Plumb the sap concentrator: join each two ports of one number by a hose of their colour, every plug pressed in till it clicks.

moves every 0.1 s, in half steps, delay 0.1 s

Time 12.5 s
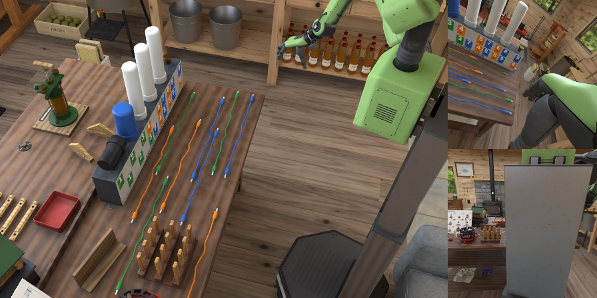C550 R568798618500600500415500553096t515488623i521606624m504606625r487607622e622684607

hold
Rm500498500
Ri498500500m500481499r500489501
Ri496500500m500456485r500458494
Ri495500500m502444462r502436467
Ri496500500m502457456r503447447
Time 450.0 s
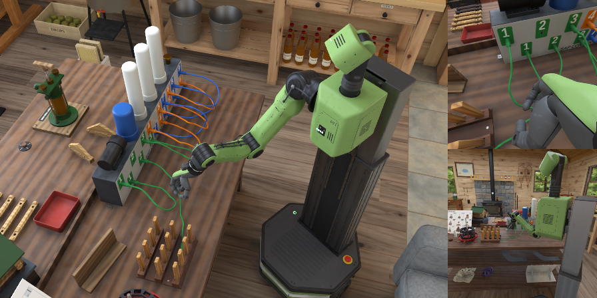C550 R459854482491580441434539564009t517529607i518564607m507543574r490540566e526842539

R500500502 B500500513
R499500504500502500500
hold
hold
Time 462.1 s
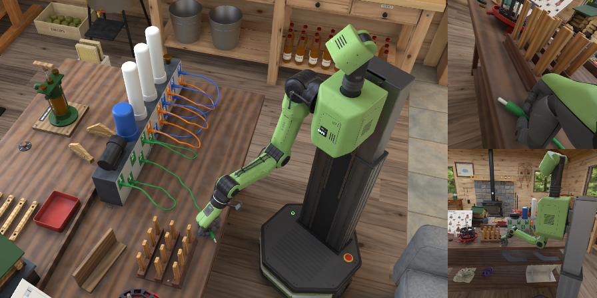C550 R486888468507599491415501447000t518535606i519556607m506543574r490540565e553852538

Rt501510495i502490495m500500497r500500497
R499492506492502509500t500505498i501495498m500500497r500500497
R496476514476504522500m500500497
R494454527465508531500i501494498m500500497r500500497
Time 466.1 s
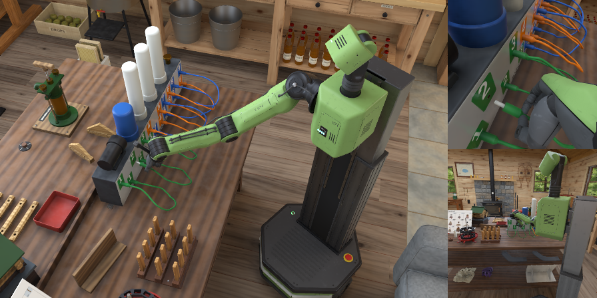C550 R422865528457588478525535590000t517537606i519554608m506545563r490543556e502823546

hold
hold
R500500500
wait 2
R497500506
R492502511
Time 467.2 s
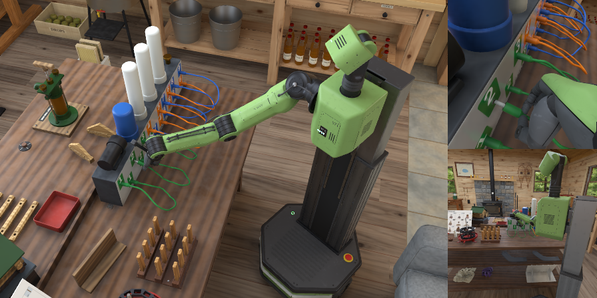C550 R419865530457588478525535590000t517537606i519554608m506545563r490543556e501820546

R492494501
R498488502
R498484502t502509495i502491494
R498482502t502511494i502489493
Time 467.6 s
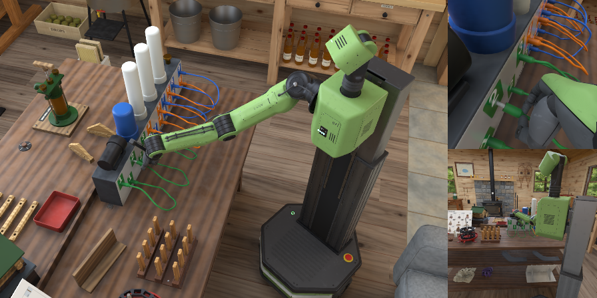C550 R418864530457588478525535590000t517537606i519554608m506545563r490543556e500820545

R493482503t503512493i503488492
R491482505t503513492i503486491
R487484506t502515492i502485490
R485488508t503516491
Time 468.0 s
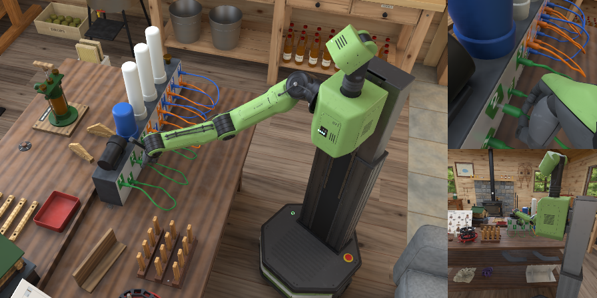C550 R418861530458588478525534591000t516537606i519554608m506545563r490543556e499819545

R487492508
Ri503484489
hold
hold
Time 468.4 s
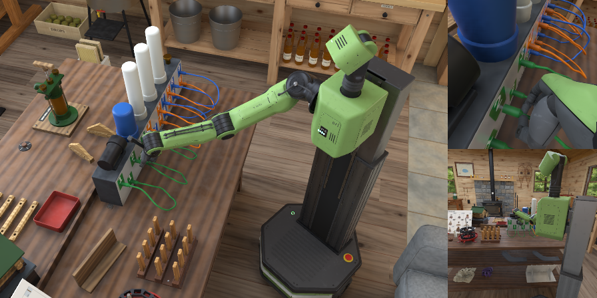C550 R417861531458588478525534591000t517538606i519554609m506545563r490543556e499818545

R487494506500500502500
R481494505498500502500
R477496504497500504500
R475498502497500504500
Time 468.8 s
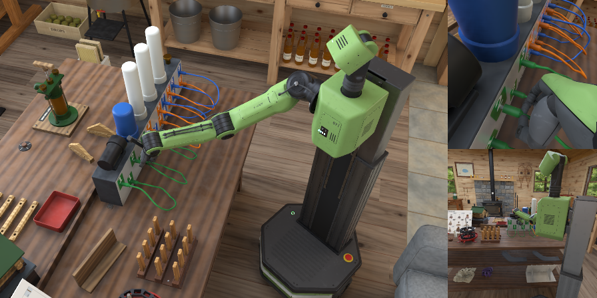C550 R417860531458588478525535590000t516538606i519555609m506545563r490543556e498817545

R476500508497500504500
R478498513
hold
R483498507
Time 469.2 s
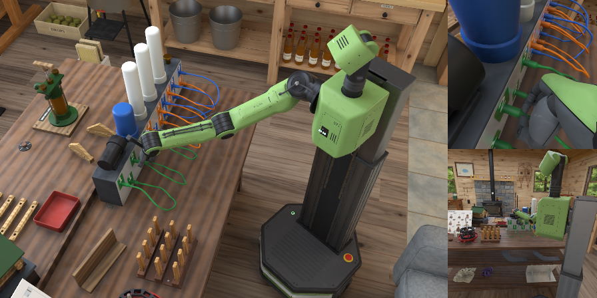C550 R415861531457587477525536590000t516538606i519554609m506545563r490543556e498816545

R483496507
hold
hold
R491494505500500502500t503513493i502486491m500500501r500500501
R500494502502500502500t502503498i500497495m500499505r500499504
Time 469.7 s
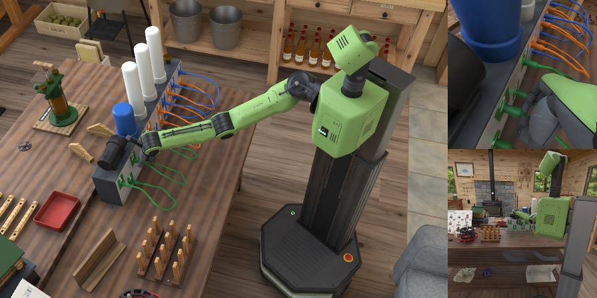C550 R415861531457587477525536590000t516538606i519554609m506545563r490543556e498816544

R504496503502500500500t501491500i499510498m500499509r500499505
R506498501t500489499i498515499m500501508r500497507
R510496500t500486500i498516500m500500507r500498507
R511494498t500491501i499508501r500499505
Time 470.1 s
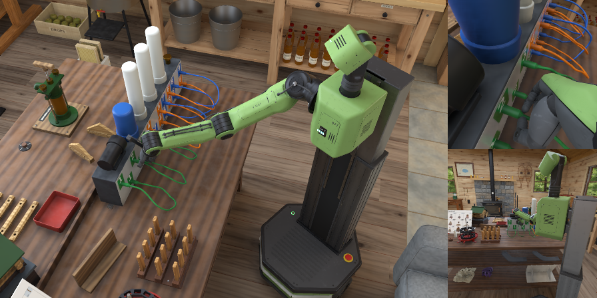C550 R416861531457587478525535590006t517532606i518562607m506544570r490541561e499818546

R510486502502500498500t500496501
R510474504
R511452496502498502500t500501500i500499500
R508436485499496508500
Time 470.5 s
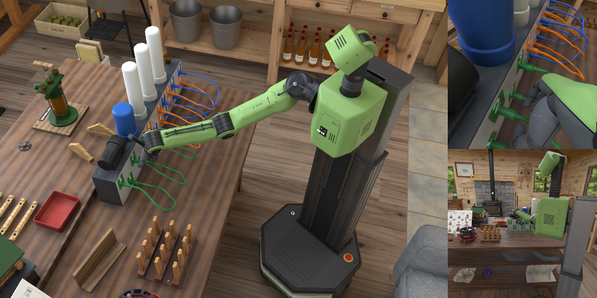C550 R418857531457588479525534591018t517524606i517570608m506544574r490540566e499818547

R499436469494490523500
R489446458492482537500
R492458448489474543500
R507464444489470541500
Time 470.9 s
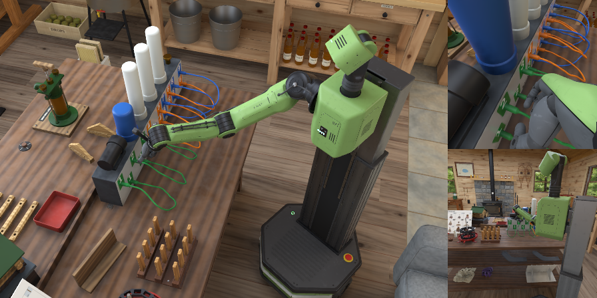C550 R417845526446580473513539591018t517524606i517569608m506544574r490540566e501820549

R540472442492468537500
R570476444493468533500
R584484459494472525500
R577490474497478516500
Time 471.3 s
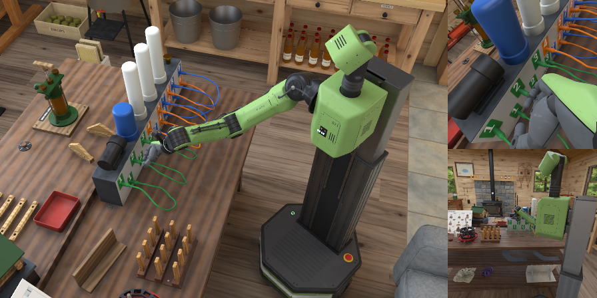C550 R426838513435560454479544587018t517524606i517569608m506544574r490540566e512831560

R549496486499488506500
hold
hold
hold
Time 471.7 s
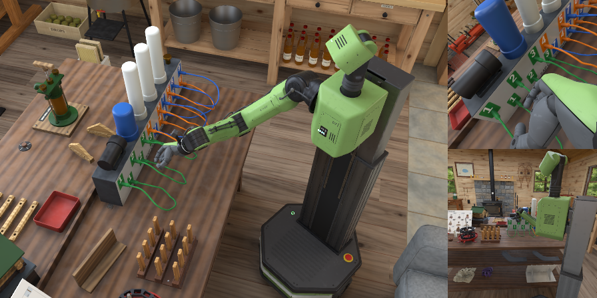C550 R434836511436556448471544585018t517524606i517569608m506544574r490540566e515833563

hold
hold
hold
hold
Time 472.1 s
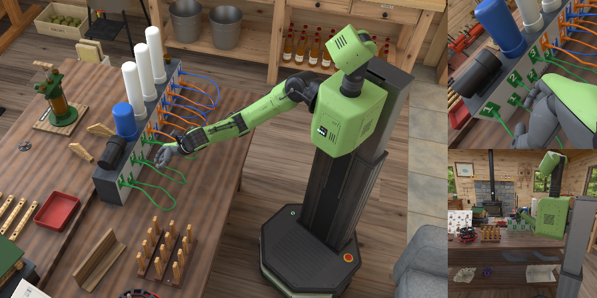C550 R434837511436557448471544585018t517524606i517569608m506544574r490540566e515833563

hold
hold
hold
hold
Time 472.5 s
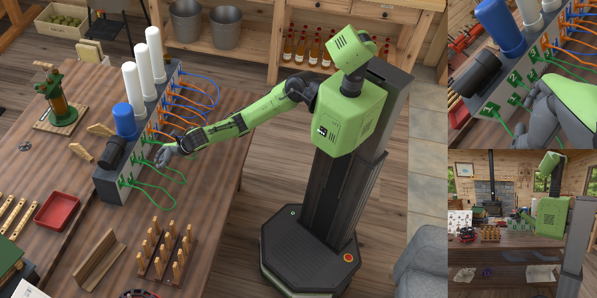C550 R434837510436557448471544585018t517524606i517569608m506544574r490540566e515833562

hold
hold
hold
hold
